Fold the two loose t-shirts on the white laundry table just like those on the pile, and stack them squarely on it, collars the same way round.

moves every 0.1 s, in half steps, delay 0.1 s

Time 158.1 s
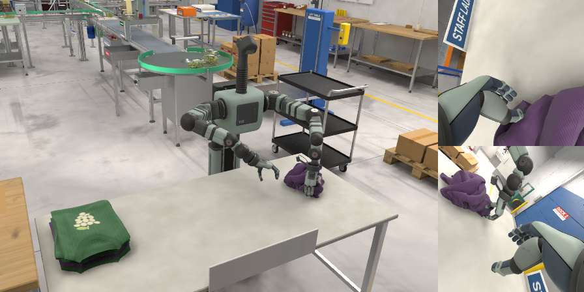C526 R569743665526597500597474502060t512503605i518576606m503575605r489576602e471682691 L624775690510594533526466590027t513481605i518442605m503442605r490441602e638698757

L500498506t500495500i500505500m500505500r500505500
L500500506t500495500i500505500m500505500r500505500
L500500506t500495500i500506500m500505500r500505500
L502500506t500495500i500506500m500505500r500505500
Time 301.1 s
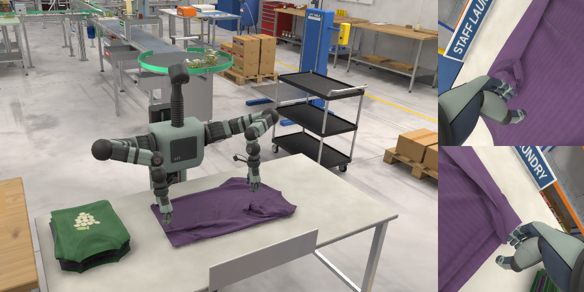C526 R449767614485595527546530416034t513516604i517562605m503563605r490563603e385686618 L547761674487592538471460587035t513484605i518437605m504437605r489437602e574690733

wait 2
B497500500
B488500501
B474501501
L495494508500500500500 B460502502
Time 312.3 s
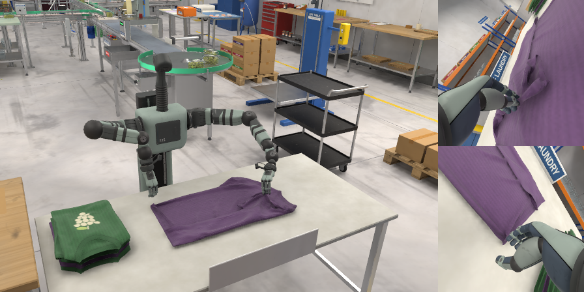C526 R426767667485595526548531418034t513516604i517562605m503563605r490563603e361686671 L568773679500593463534534588000t513460605i518454607m504467603r489462602e550711778

hold
hold
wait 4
L499484498498498501500
L502468493498494501500
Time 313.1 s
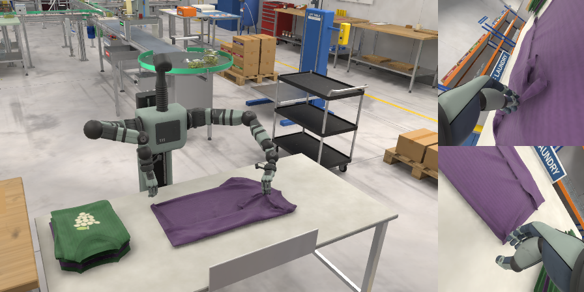C526 R426767667485595526548531418034t513516604i517562605m503563605r490563603e361686671 L568774679500593463534534588000t513460604i518453607m504467603r489462602e550711778

L506452487496490500500
L509442479496488500500
L513438472494486502500
L515440467491484504500
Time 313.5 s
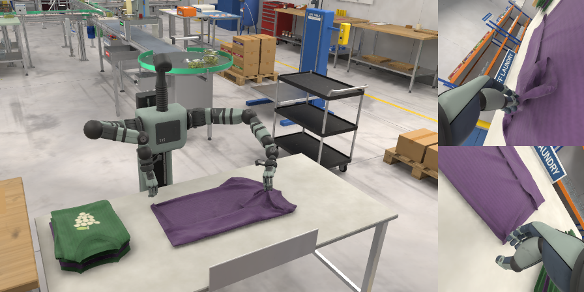C526 R426767667485595526548531418034t513516604i517562605m503563605r490563603e361686671 L569765676503592461528537589000t513459604i518453607m504468602r489462602e550708779

L518446461488482502500
L518452457487480500500
L521456454487480500500
L522462451486480503500e494510466
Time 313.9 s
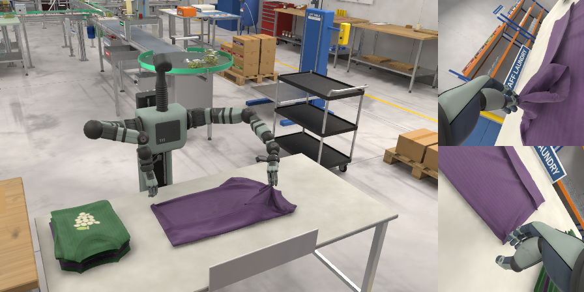C526 R426767667485595526548531418034t513516604i517562605m503563605r490563603e361686671 L573754668506589455516544588000t513459604i518453607m504469601r489462602e549705775

L521466447484480504500
L522472445484480504500
L526478443484480502500
L526486443482480503500
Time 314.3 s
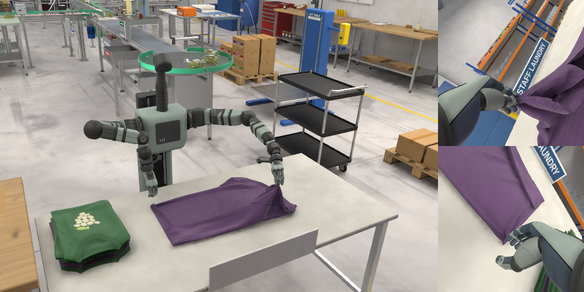C526 R426767667485595526548531418034t513516604i517562605m503563605r490563603e361686671 L579747656511584447502553585000t512458604i518452607m504469601r489462602e548707767

L525496441481480501500
L525508441483482500500
L522522445482482498500
L518530452482480498500
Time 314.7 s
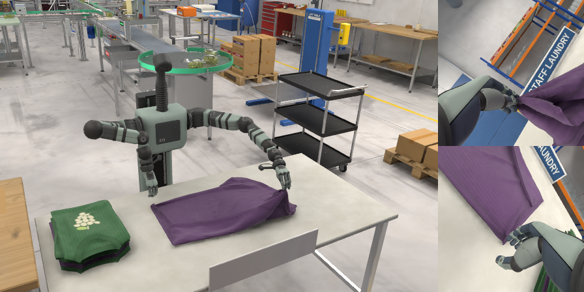C526 R426767667485595526548531418034t513516604i517562605m503563605r490563603e361686671 L585746643518577439490563577000t512458604i518452607m504469601r489462602e543713754

L511534468486484497500
L503528484490488497500
L499516498
hold
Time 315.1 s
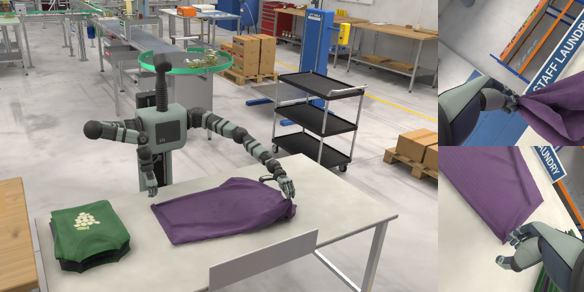C526 R425767667485595526548531418034t513516604i517562605m503563605r490563603e361686671 L588753635526571434483570569000t512458604i518452607m504469601r489462602e536723743

hold
hold
hold
hold
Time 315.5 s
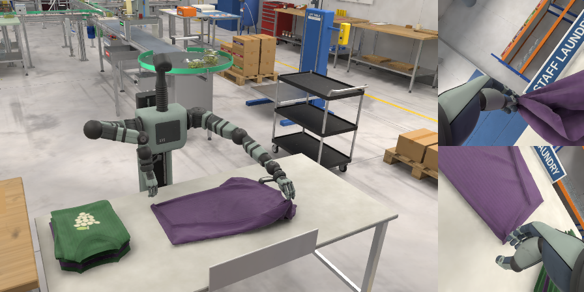C526 R425767667485595526548530418034t513516604i517562605m503563605r490563603e361686671 L588753635526570434482571568000t512458604i518452607m504469601r489462602e536724743

hold
hold
L497496503
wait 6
L492490514503504501500
L488484524507510502500
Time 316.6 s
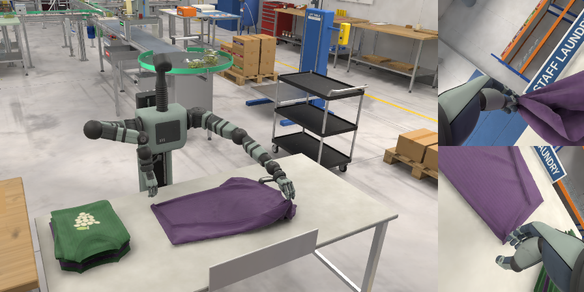C526 R425767667485595526548531418034t513516604i517562605m503563605r490563603e361686671 L588753635526571434483571569000t512458604i518452607m504469601r489462602e536724743

L483482541513518500500
L476488550517522500500
L472496557517522500500
L470506556517522500500e526478552
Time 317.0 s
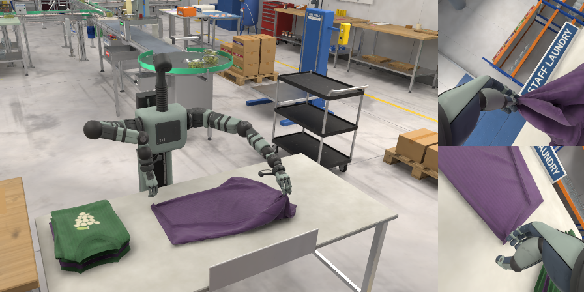C526 R426767667485595526548531418034t513516604i517562605m503563605r490563603e361686671 L584751643518577438492564577000t512458604i518452607m504469601r489462602e542716753

L471514554517522500500
L474518550515524499500
L475526548516524496500
L476534543516524496500m500501499
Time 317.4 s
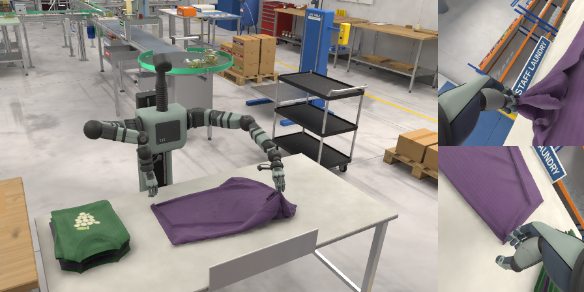C526 R426767667485595526548531418034t513516604i517562605m503563605r490563603e361686671 L578755655509583445506554584000t512457604i518452607m504469601r489462602e547712763

L476538539516524496500
L479542536516524496500
L482546532514522497500
L485548527512518498500
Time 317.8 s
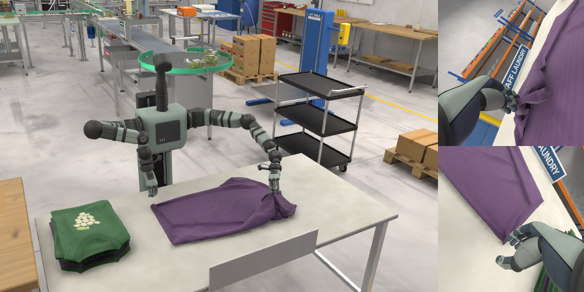C526 R426767667485595526548531418034t513516604i517562605m503563605r490563603e361686671 L574763663504589454522544587000t512457603i519453607m504469601r489462602e548711766

L488542519510512498500
L490530512508508499500
L494516507
L497504503502502499500
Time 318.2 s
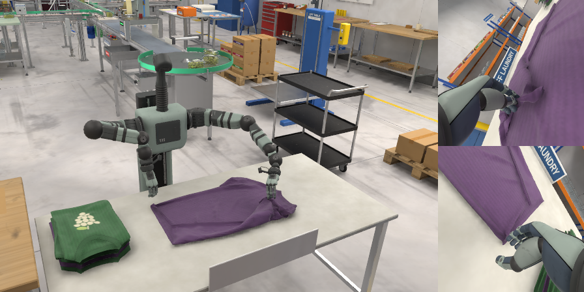C526 R426767667485595526548531418034t513516604i517562605m503563605r490563603e361686671 L572772666501592460530538588000t511457603i519453607m504469601r489462602e548713765

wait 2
Lt506472484
hold
L498496501
hold
L498498501
L498498501
L498498501
hold
L500494506500502500500
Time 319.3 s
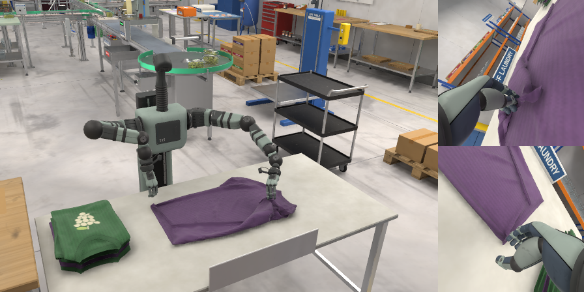C526 R426767667485595526548531418034t513516604i517562605m503563605r490563603e361686671 L572772666501592460530537588000t511456603i519453607m504469601r489462602e547713764

L504490511
L509486518500504500500
L509486524500506500500
L509490531500506500500
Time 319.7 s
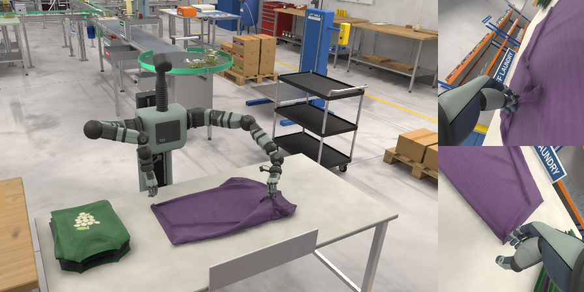C526 R426767667485595526548531418034t513516604i517562605m503563605r490563603e361686671 L573770668500592460532537587000t511456603i519453607m504469601r489462602e548712765

L508496531500506500500
L504500526500506500500
L501500519
L500500511500502500500
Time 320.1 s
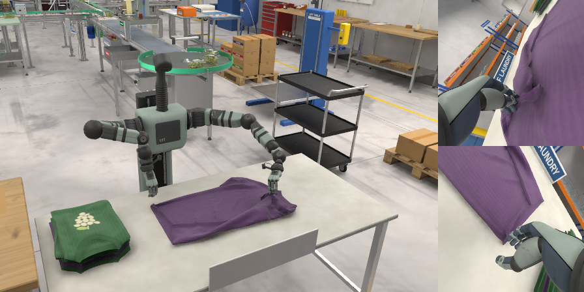C526 R426767667485595526548531418034t513516604i517562605m503563605r490563603e361686671 L575770674498592460536537585000t511456603i519453607m504469601r489462602e549712769

hold
hold
hold
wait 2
R508496486497502499500t500501500r500498499
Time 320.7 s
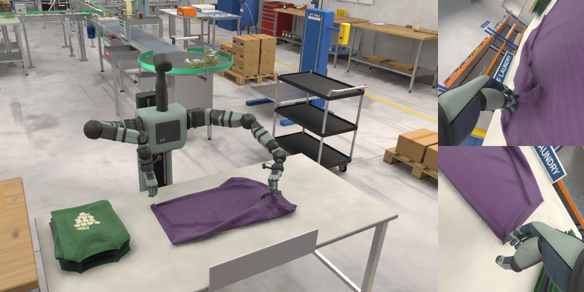C526 R426767667485595526548531418034t513516604i517562605m503563605r490563603e361686671 L575770675498592460536537585000t511456603i519453607m504469601r489462602e549712770

R518492470495504498500t500506500i500497500m500498500
R530490450494504496500t500501500i500499500m500499500
R538490437492506495500t500504500i500498500m500498500
R542490431490508495500t500499500i501500500m500499500
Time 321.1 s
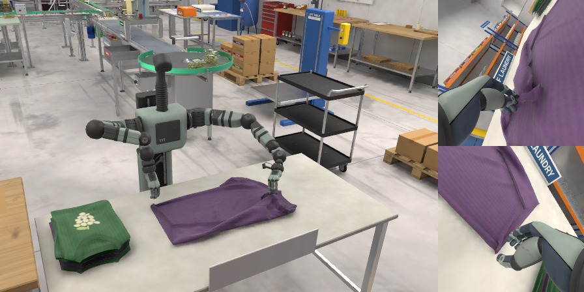C526 R431765659487596524546527416030t513519604i517561605m503561605r490561602e364685670 L575770675498592460536537585000t511456603i519453607m504469601r489462602e549712770

R544492428489508493500
R544494430489508493500e538510488
R542494431487508494500
R544496430487508494500
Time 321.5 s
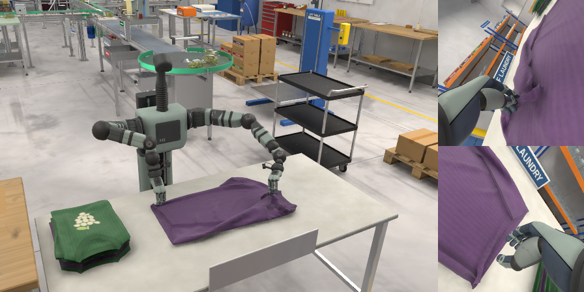C526 R440764644492598517542519411030t513518604i518561605m503560605r490561602e371686668 L575770675498592460536537585000t511456603i519453607m504469601r489462602e549712770

R544500430487508494500i499500500
R542504431488510496500
R544506430488510496500
R542512431487510494500
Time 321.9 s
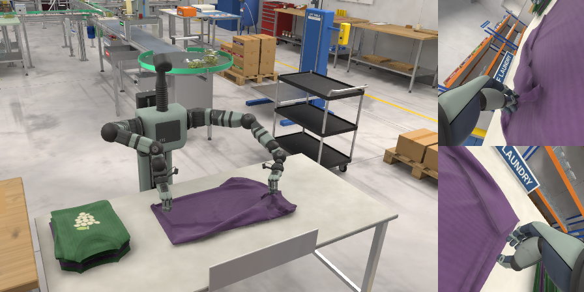C526 R450764628496600509536510407030t513518604i517561605m503560605r490561602e382687666 L575770675498592460536537585000t511456603i519453607m504469601r489462602e549712770

R541518433487512494500
R533518447490510495500
R523514464492506496500e537526497
R510506481e518518497
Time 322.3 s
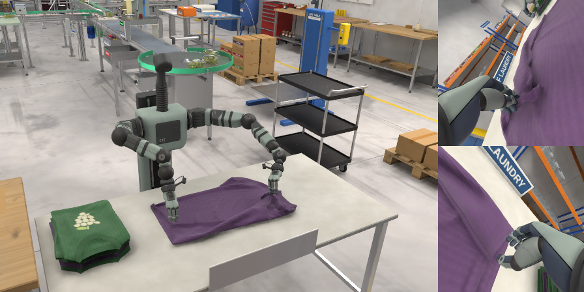C526 R459768615499600501530502405030t513518604i517561605m503560605r490561602e393692665 L575770674498592461536537585000t511456603i519453607m504469601r489462602e549712770

R500500496497502499500e507514497
Re504506499
hold
R498500501
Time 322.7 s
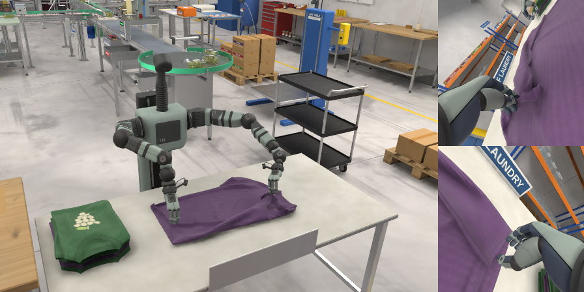C526 R460769614500600500529500404030t513518604i517561605m503560605r490561602e395694665 L575770675498592460536537585000t511456603i519453607m504469601r489462602e549712770

R503504501500502500500
R504508500500504500500
R510514503500508500500
R511520502500510500500
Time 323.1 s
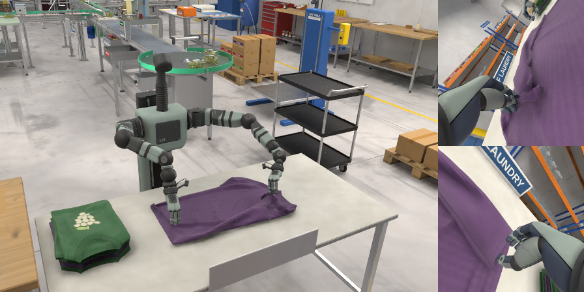C526 R461770614500600500527500404030t513518604i517561605m503560605r490561602e397694665 L575770675498592460536537585000t511456603i519453607m504469601r489462602e549712770

R510524503500512500500
R507526502499512498500
R503526503
R499526503500502500500
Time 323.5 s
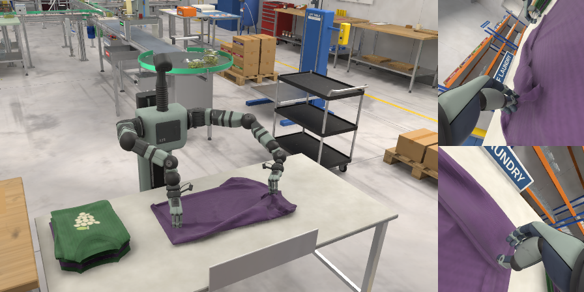C526 R464775614500600500519500402030t513518604i517561605m503560605r490561602e402698665 L575770675498592460536537585000t511456603i519453607m504469601r489462602e549712770

R498522501
R498516501
R498506501
hold
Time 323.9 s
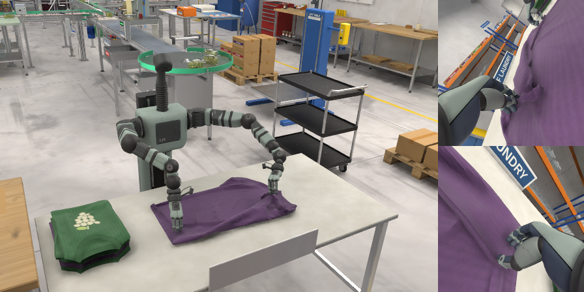C526 R464780614500600500519500402030t513518604i517561605m503560605r490561602e403700665 L575770675498592460536537585000t511456603i519453607m504469601r489462602e549712770

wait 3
R496502501t500503500i500497500m500497500r500497500
R496504501t500504500i500496500m500495500r500496500
R498502501i500496500m500495500
R499500498t500504500i500496500m500495500r500496500
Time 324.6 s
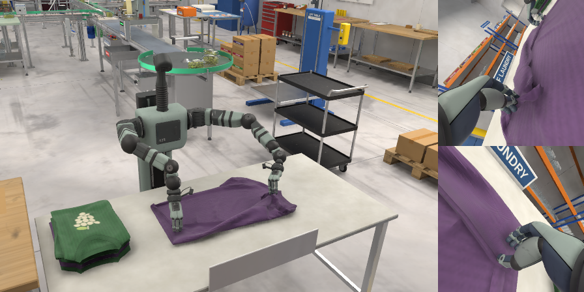C526 R464780614500600500519500402026t513520604i517558605m503558605r490559602e403701665 L575770675498592460536537585000t511456603i519453607m504469601r489462602e549712770

R499500496i500496500m500495500r500496500
Rt500503500i500496500m500495500r500496500
R497498497t500503500i500496500m500495500r500496500
R499498496t500504500i500496500m500495500r500496500
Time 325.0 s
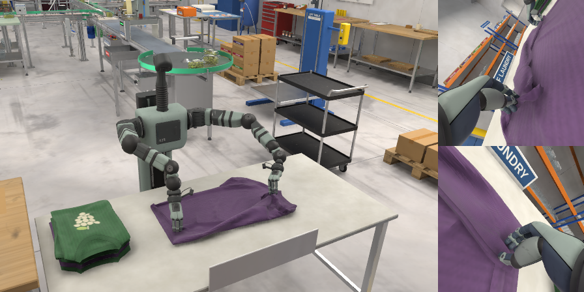C526 R464781613500600500519500402017t513524604i517554605m503552605r490554602e404701665 L575770675498592460536537585000t511456603i519453607m504469601r489462602e549712770

R499498496i500495500m500495500r500496500
R499498498t500504500i500495500m500495500r500496500
R499498496t499504500i500495500m500495500r500496500
Rt499504500i500495500m500495500r500496500
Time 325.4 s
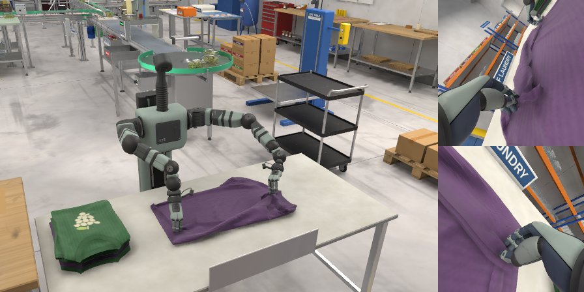C526 R464780612500600500519500402008t513527604i517549605m503546605r490549602e404701665 L575770675498592460536537585000t511456603i519453607m504469601r489462602e549712770

Rt500504500i500495500m500494500r500496500
Rt500504500i500495499m500494499r500496500
Rt500505500i500494499r500496500
Rt500506499m500497499r500496500
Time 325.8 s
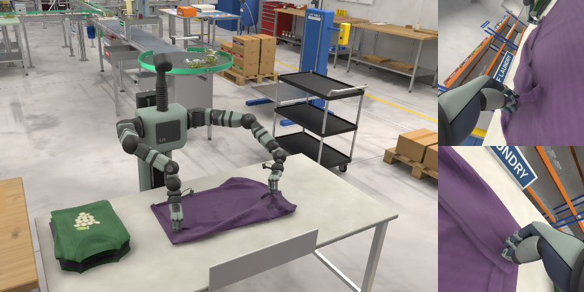C526 R464780612500600500519500402000t513530605i517544606m503541606r490545602e405702666 L575770675498592460536537585000t511456603i519453607m504469601r489462602e549712770

Rt500502499i500495498r500495500
Rt501514495i499493497m501494497
Rt502525489i499487494m502491495r500497500
Rt504534483i498482491m502489494
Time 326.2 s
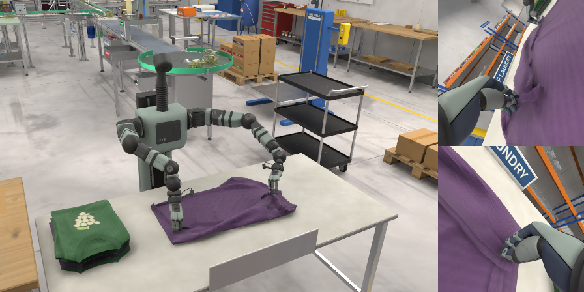C526 R464780612500600500519500402000t513530605i517542605m503539606r489540602e405702666 L575770675498592460536537585000t511456603i519453607m504469601r489462602e549712770

Rm502490494
hold
hold
hold
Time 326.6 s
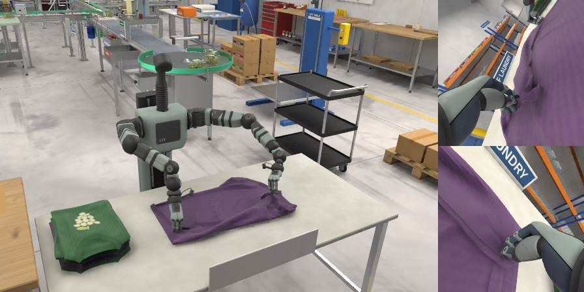C526 R464780612500600500519500402000t514533605i518543606m503538605r490538602e405702666 L575770675498592460536537585000t511456603i519453607m504469601r489462602e549712770

R496492500497498499500
R492482496496494500500
R490472495493490498500
R488466496492488496500
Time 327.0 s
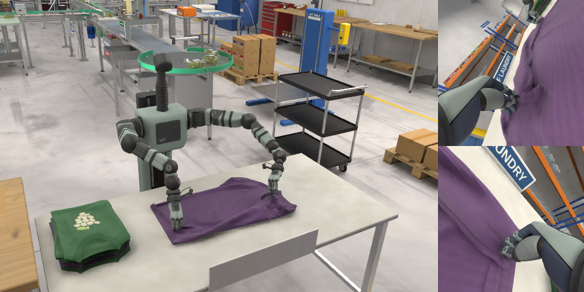C526 R464778611500600498522498402000t514533605i518543606m503538605r490538602e403700665 L575770675498592460536537585000t511456603i519453607m504469601r489462602e549712770

R490468495492488496500
R492476496495492498500
R495488498
R496496500500498500500
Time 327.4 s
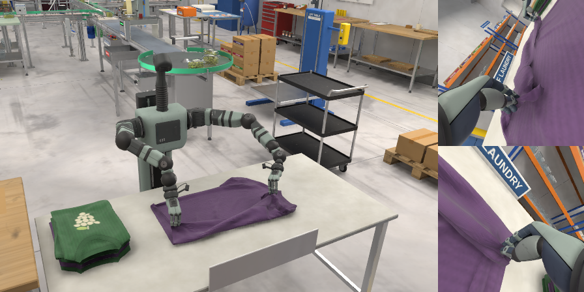C526 R462772610502600493528493404000t514533605i518543606m503538605r490538602e398696665 L575770675498592460536537585000t511456603i519453607m504469601r489462602e549712770

R496498501
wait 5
R496500501
hold
hold
hold
